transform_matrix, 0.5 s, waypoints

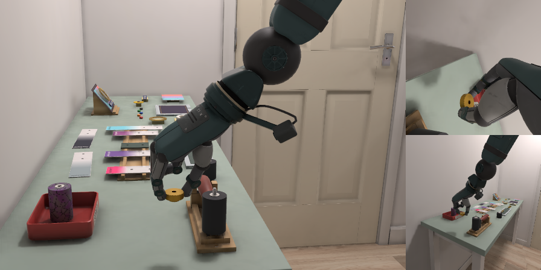R 570 -259 900, 0 -38 -93, 100 0 0, 12, tips 15 28 125, 15 64 126, 7 45 65. Base. Camera 784 318 1147, -40 -88 -26, -91 41 1
matrix: -0.001 1.000 0.003 0.570 0.927 0.002 -0.376 -0.259 -0.376 0.002 -0.927 0.900; gripper: 0.012; thumb: 0.015 0.028 0.125; index: 0.015 0.064 0.126; middle: 0.007 0.045 0.065
base: 0.000 0.000 0.000

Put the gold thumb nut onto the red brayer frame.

matrix: 0.057 0.998 -0.024 0.505 0.925 -0.062 -0.374 -0.265 -0.375 -0.001 -0.927 0.914; gripper: 0.000; thumb: 0.016 0.036 0.122; index: 0.016 0.056 0.124; middle: 0.007 0.045 0.063
base: 0.001 0.000 0.000
